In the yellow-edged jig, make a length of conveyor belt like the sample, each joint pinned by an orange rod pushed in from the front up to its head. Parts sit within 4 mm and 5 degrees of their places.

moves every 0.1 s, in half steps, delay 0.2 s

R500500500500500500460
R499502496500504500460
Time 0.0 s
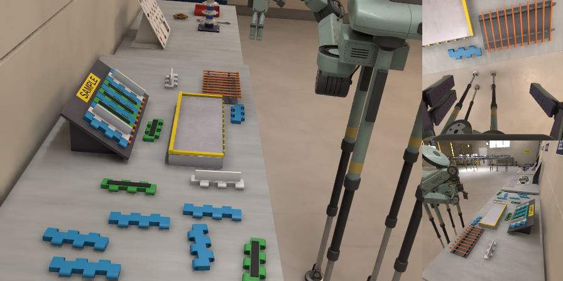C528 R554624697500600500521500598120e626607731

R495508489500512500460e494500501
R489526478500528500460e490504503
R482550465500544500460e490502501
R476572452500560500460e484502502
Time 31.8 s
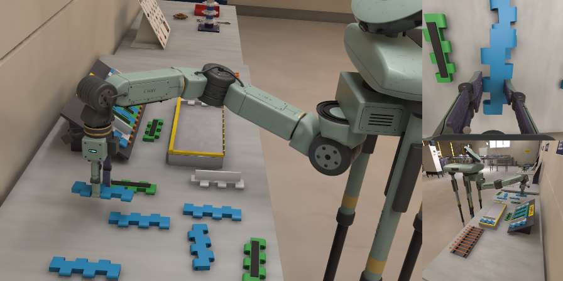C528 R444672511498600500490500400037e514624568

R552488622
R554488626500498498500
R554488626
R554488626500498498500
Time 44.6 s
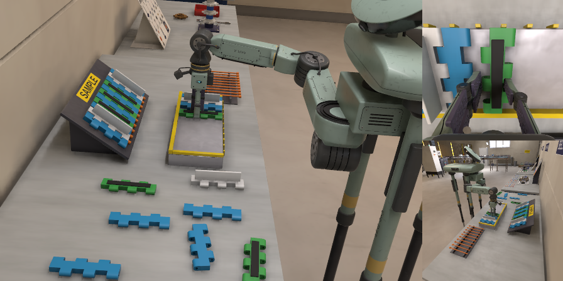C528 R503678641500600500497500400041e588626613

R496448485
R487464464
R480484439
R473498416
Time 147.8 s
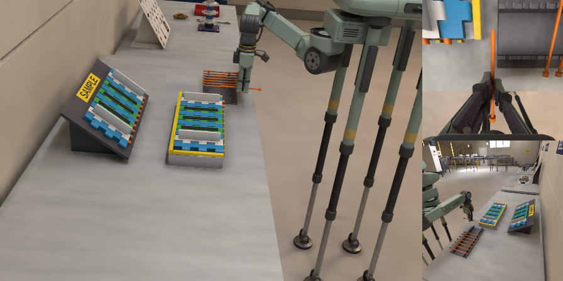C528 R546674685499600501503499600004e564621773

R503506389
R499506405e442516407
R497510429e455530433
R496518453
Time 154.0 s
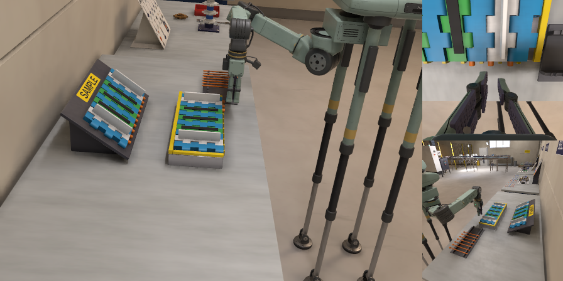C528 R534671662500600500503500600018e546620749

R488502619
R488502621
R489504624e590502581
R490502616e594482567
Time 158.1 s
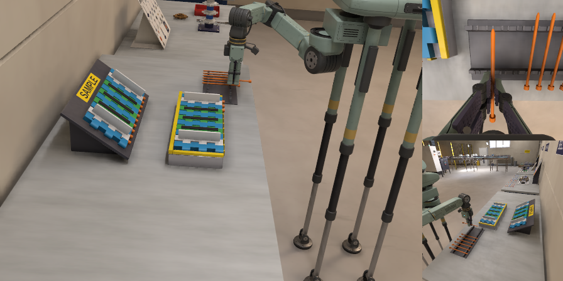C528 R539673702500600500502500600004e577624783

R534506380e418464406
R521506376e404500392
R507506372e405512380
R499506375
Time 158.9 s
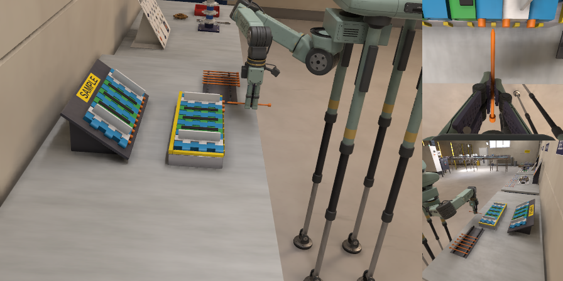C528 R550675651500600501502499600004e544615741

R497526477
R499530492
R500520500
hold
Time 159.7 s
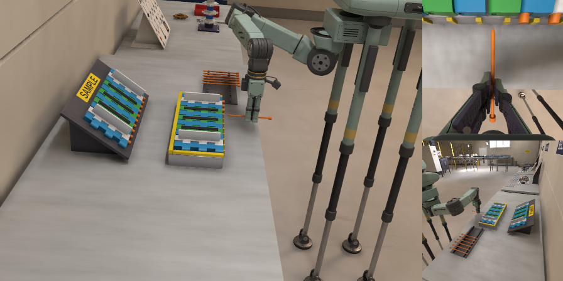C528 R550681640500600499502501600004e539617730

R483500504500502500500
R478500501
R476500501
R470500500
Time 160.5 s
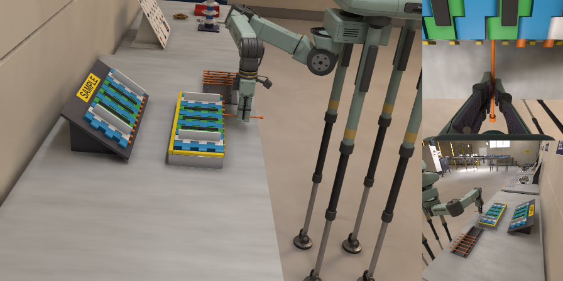C528 R542681640500600500503500600004e539618731

R466500501
R482500502
R494500501
hold
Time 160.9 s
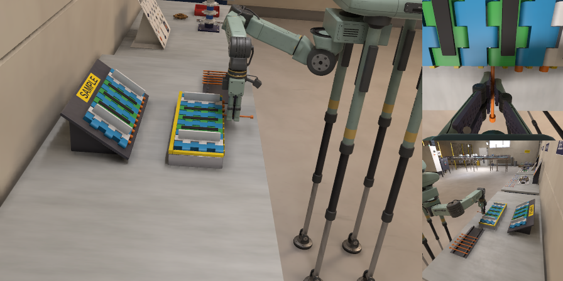C528 R533681640500600499503501600004e539620731

hold
R500500500500500500512
hold
hold
hold
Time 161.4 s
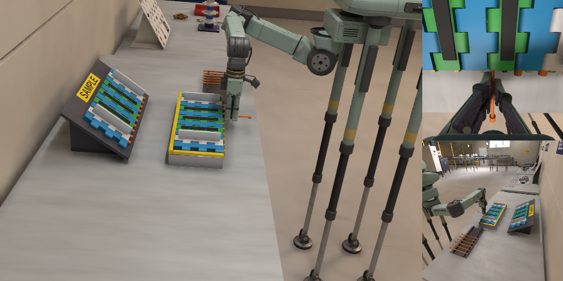C528 R532681640500600500503500600005e539620731

hold
hold
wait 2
R526500500
R557500498
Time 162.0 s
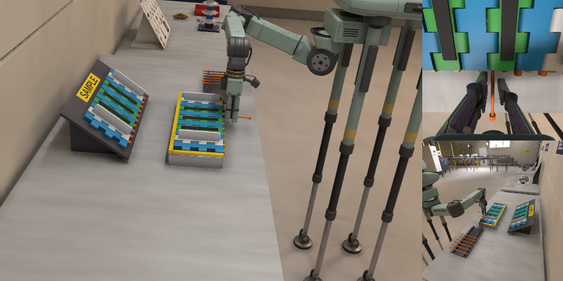C528 R532681640500600499503501600018e539620731

R583500497
R595500497
R589500498
R569500499
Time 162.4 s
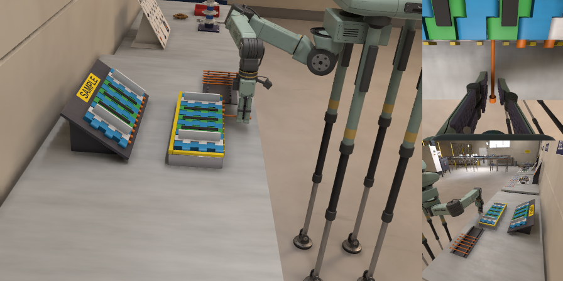C528 R545681640500600500503501600018e539618731

R542500502
R517500506
R500500516
R487500522
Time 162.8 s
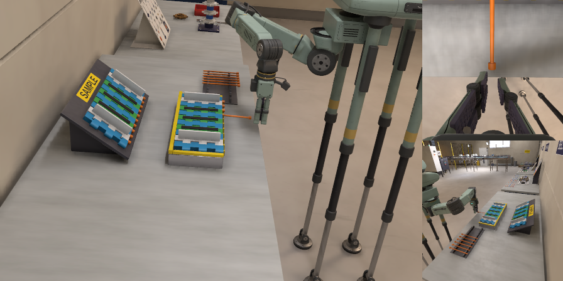C528 R558681640499600499503501600018e539616729

R465500518
R443500506
R427500502
R421502501502500500500
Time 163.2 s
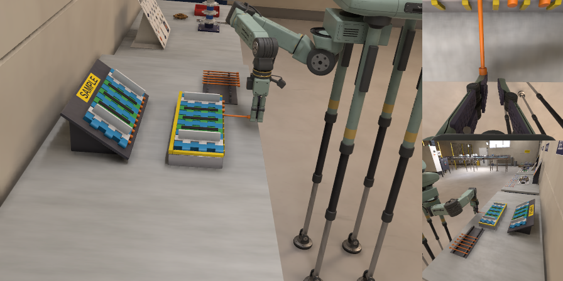C528 R553681644500600499503501600018e540617733

R427500502
R437500502
R457500502
R476500501
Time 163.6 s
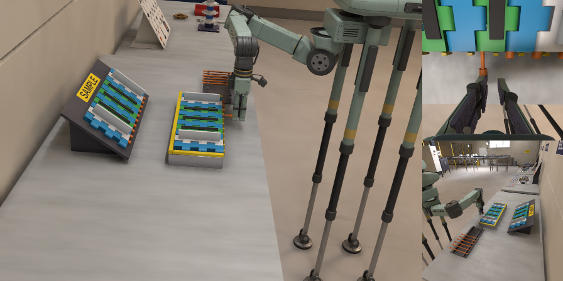C528 R537681644501600500503500600018e540619734

R488500500
R496500499
hold
hold
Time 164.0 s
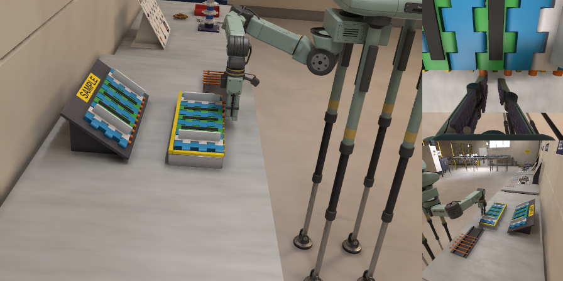C528 R532681644500600500503500600018e539620734

R502484498
R506466501
R509454505
R508456515
R503470535
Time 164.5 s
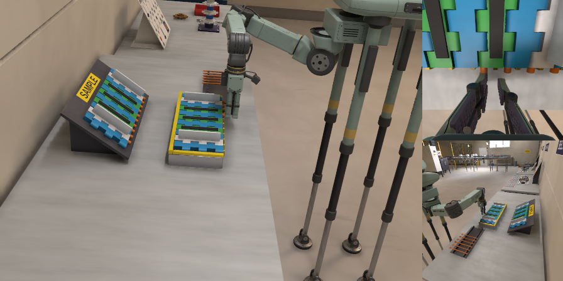C528 R533678644500600500503500600018e540619734

R498488558
R495498584
R492500604e546508595
R492502616e557512603
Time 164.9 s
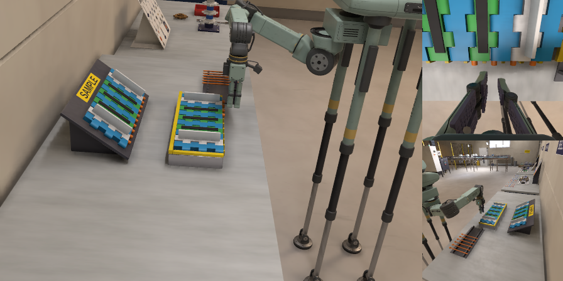C528 R534671651500600500503500600018e543616741

R491502626e566520606
R491502626e571524598
R491502626e576528591
R491502626e582526582
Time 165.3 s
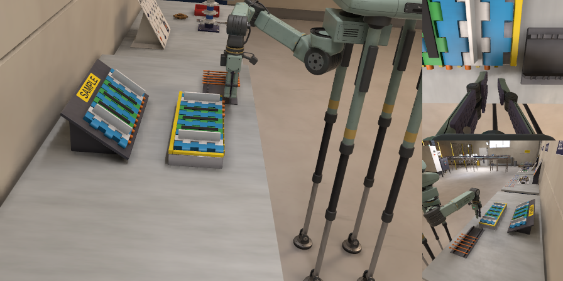C528 R532672675500600499503501600018e555619763

R489502624
R490502622e582520562
R491502612e586492548
R494506588e570484532
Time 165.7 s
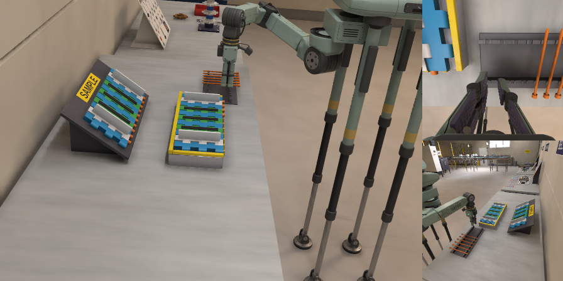C528 R530672702500600499503501600018e573626781

R495512568e549500523
R496522542
R497528520
R499520508
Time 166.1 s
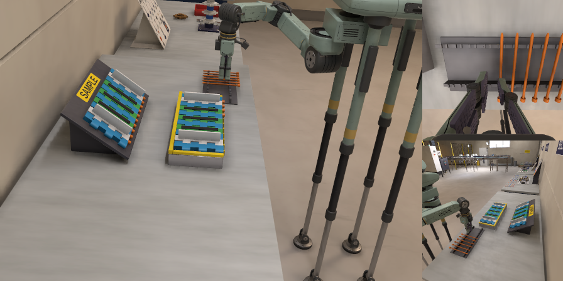C528 R529673722500600499503501600018e588626790

hold
hold
hold
R500518500
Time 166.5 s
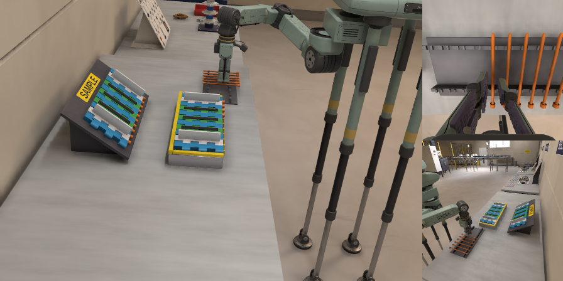C528 R529677725500600500503500600018e590628791

R500534500
R500540500
R500536500
R500524500
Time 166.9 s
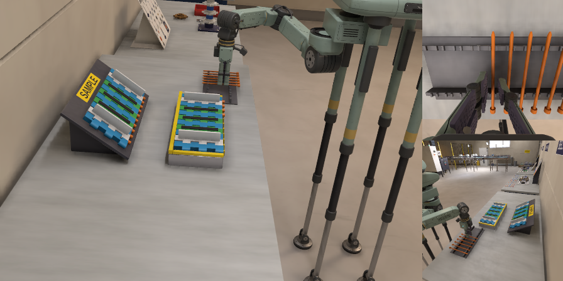C528 R529682725500600500503500600018e589630791

hold
hold
hold
R502500500500500500482
hold
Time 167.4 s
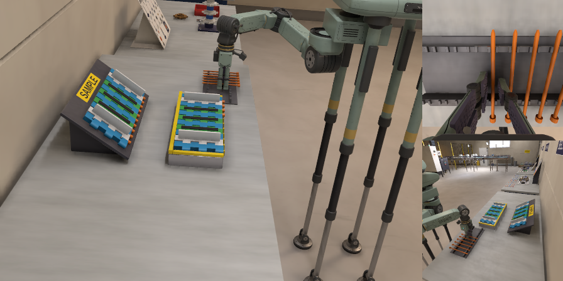C528 R528686725500600500503500600018e589632791

R500500500
hold
hold
hold
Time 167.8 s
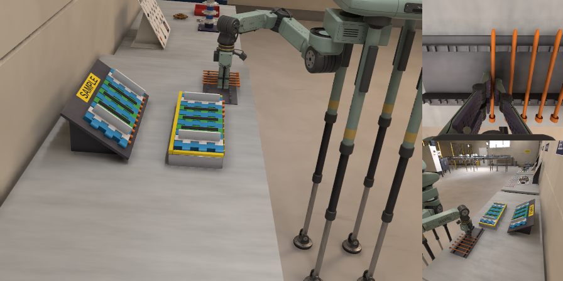C528 R529686725500600500503500600005e589632792

hold
hold
R500482500
R500464500
R500448500
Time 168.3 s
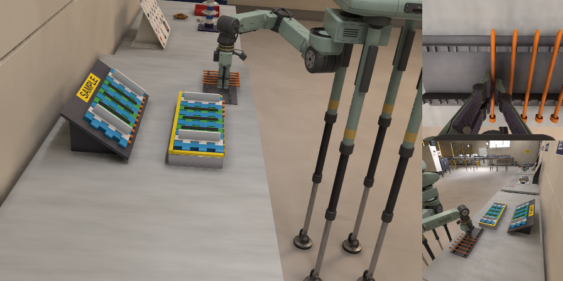C528 R529686725500600500503500600004e589632792

R503440496
R511452481
R519474462
R530492442
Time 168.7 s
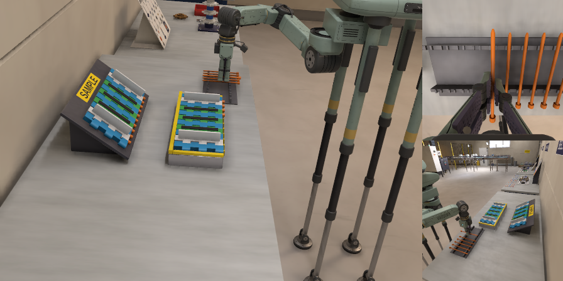C528 R529676725500600500503500600004e590627791

R541500421
R552504402
R557504391e443466458
R556504384e433460444
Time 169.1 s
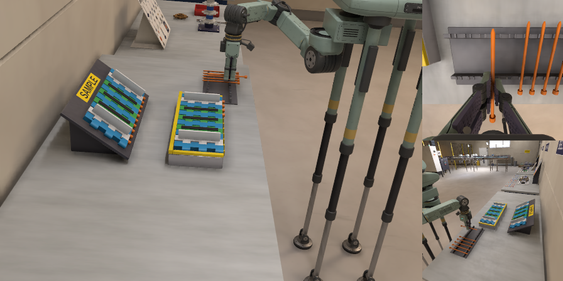C528 R535672713500600501503499600004e585623787

R550506382e425462431
R541506376e402492416
R527504376e396506403
R513504371e396510387
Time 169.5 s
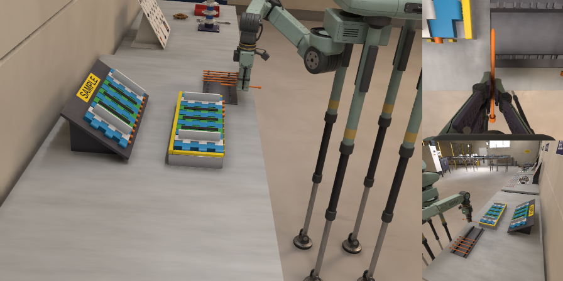C528 R547674689500600501503499600004e570615775

R504504369e406514376
R498506368e423510370
R495506372
R495504384
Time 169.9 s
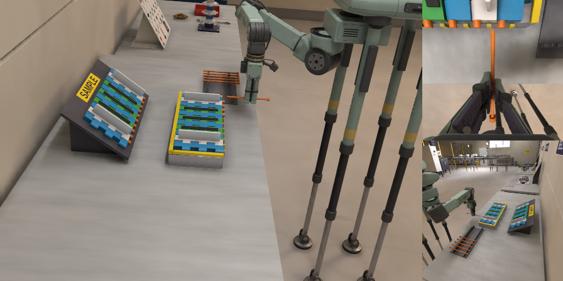C528 R550674662500600501503499600004e548616751

R496504398
R496508425
R497516451
R497526477
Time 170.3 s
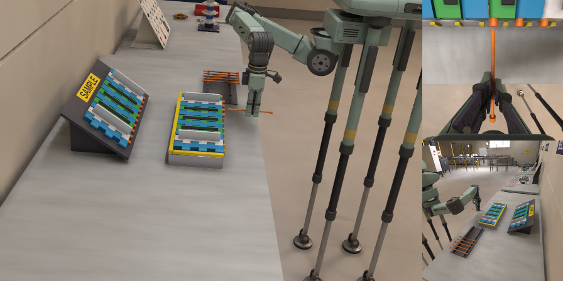C528 R550675637500600501503499600004e539615726

R497530492
R498520500
R500506500
hold
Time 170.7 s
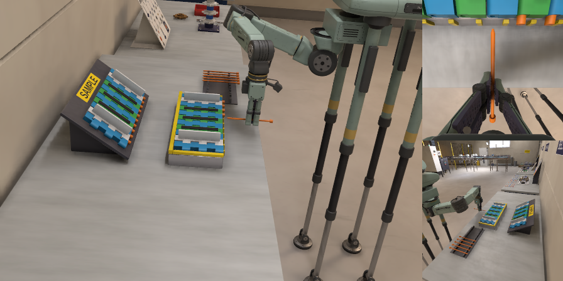C528 R550680630500600500503500600004e537617720

hold
R492500499
R484500500
R478500501
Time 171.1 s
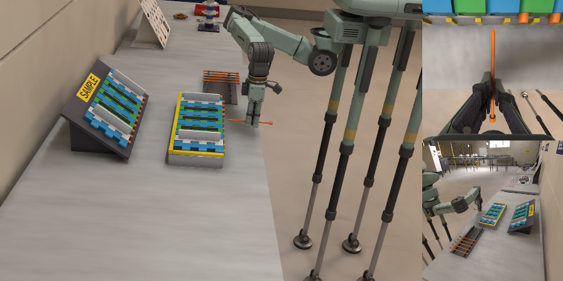C528 R549681630500600500503500600004e537618720

R474500500
R470500500
R466500501
R459500503
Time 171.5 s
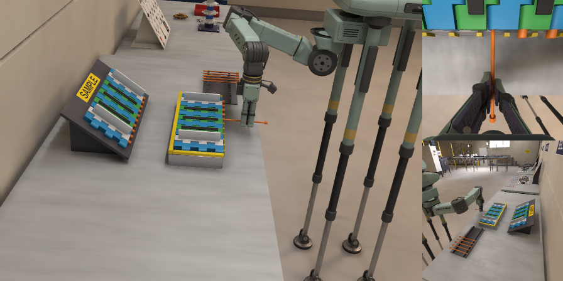C528 R544681630500600500503500600004e537618720

R455500502
R457500502
R464500501
R480500501
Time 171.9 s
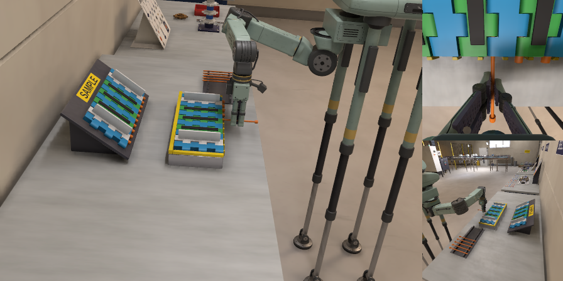C528 R536681631500600500503500600004e537620721

hold
R500500500
hold
R500500500500500500512
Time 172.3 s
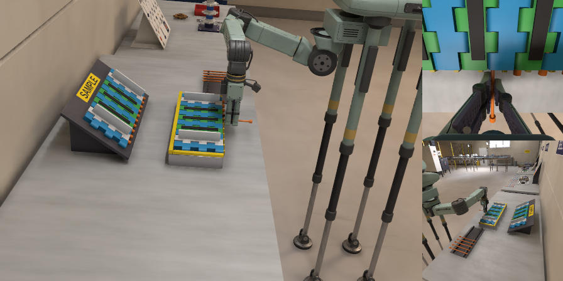C528 R532681631500600500503500600004e536621721

hold
hold
hold
hold
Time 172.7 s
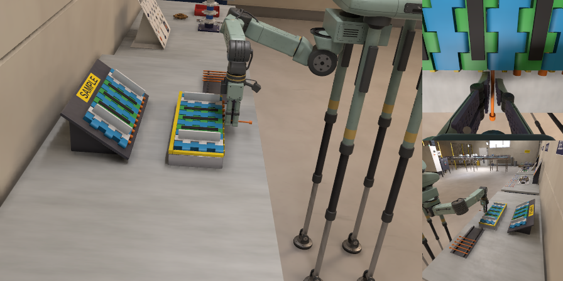C528 R532681631500600500503500600014e536620721

hold
R526500500
R555500497
R581500497500498500500
R595498497
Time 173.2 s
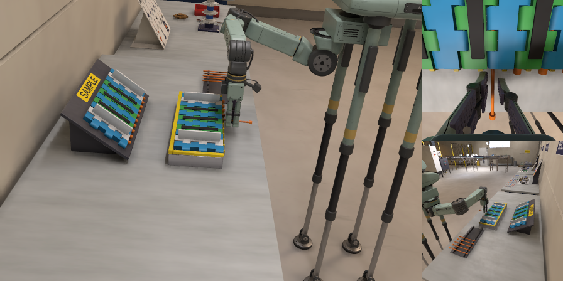C528 R534681631500600500503500600018e537620721

R587500498
R569500499
R542500502
R519500507
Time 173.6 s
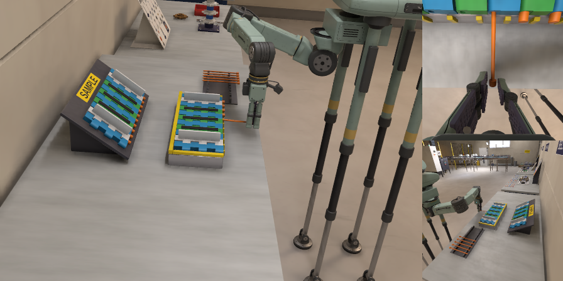C528 R552681630499600500502500600018e537617719

R500500516
R487500522
R463500517
R442500508
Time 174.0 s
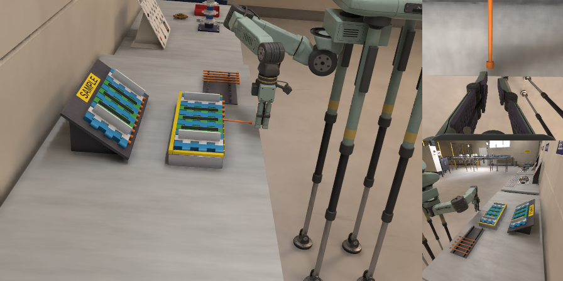C528 R558681632500600500502500600018e538617720

R429500503
R423500502
R425500502
R439500502
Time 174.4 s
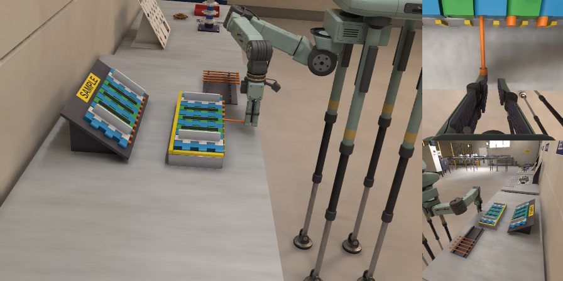C528 R547681634500600500502500600018e537619724

R458500500
R474500500
R488502500
hold
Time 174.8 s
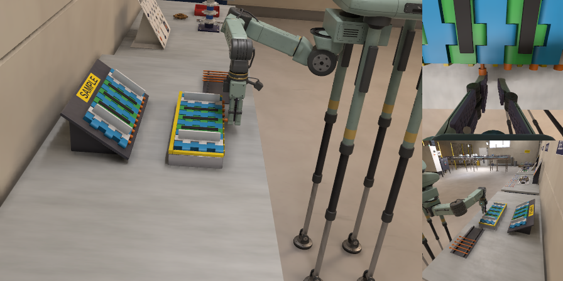C528 R534681635501600500502500600018e537621725

R500500500
hold
R500496500
R504482499
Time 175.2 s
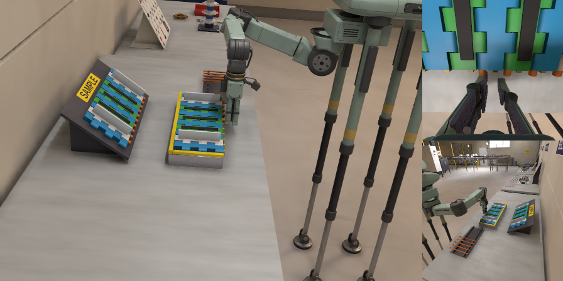C528 R532681635500600500502500600018e537621725

R506468501
R509456507
R508456517
R503472537
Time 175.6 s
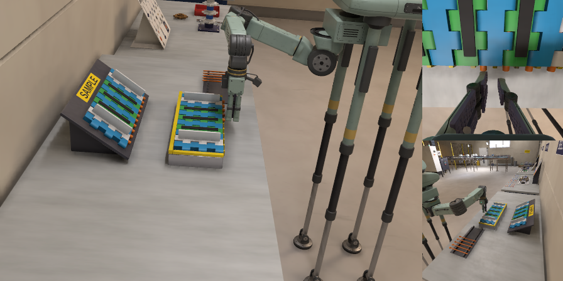C528 R533677635500600500502500600018e537619725

R500488561
R496498588
R493500610e538504604
R491502624e549508614
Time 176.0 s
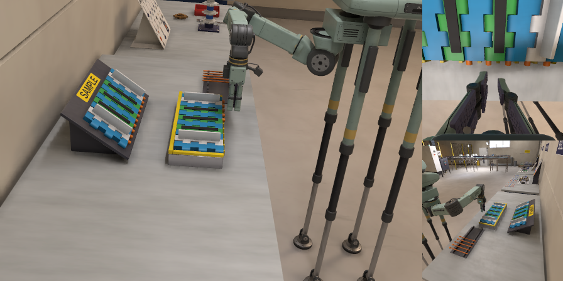C528 R534671645500600500502500600018e540617732

R493502628
R494502630
R492502632
R493502628
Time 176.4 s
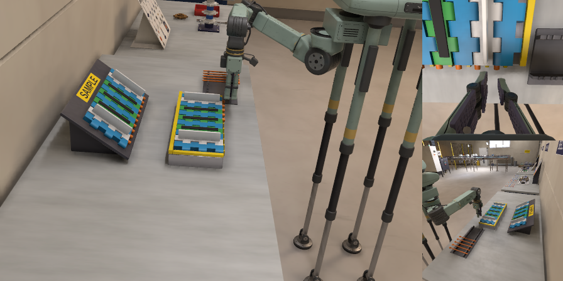C528 R532671671500600499502501600018e550619756

R493502628
R492502630
R493502628e602494566
R493502626e604482554
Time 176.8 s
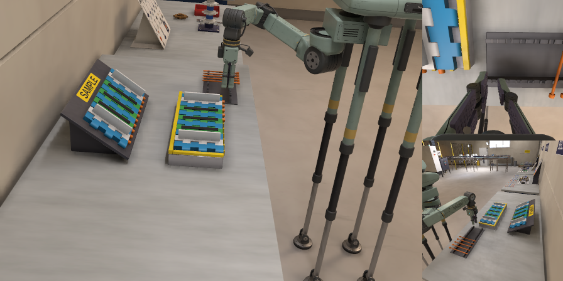C528 R531672699500600499502501600018e567625777

R493500614
R493506596
R494512572
R498522546
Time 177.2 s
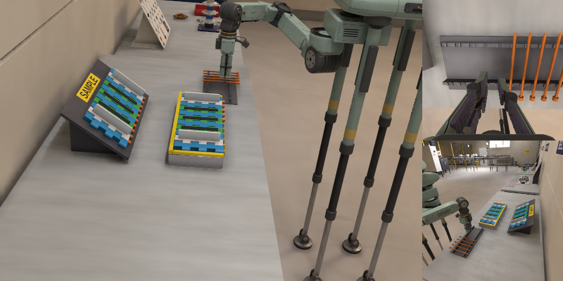C528 R529672724500600499502501600018e588626789

R499528522
R499522506
hold
hold
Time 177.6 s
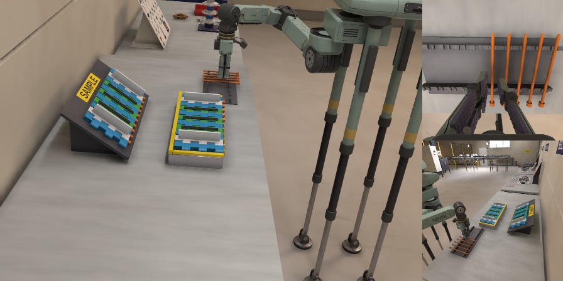C528 R529677733500600500502500600018e594630793

hold
R500516498500502500500
R500534498
R500540500
R500536500
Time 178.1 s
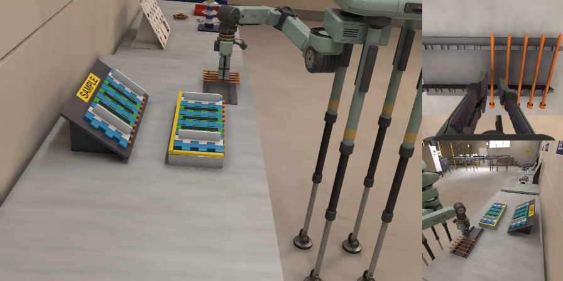C528 R529678733500600500503500600018e594631793

R500522500
hold
R500500500
hold
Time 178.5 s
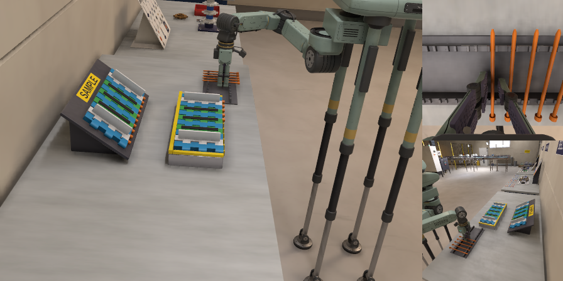C528 R529686732500600500503500600018e594635794

R500500500500500500482
hold
hold
hold
hold
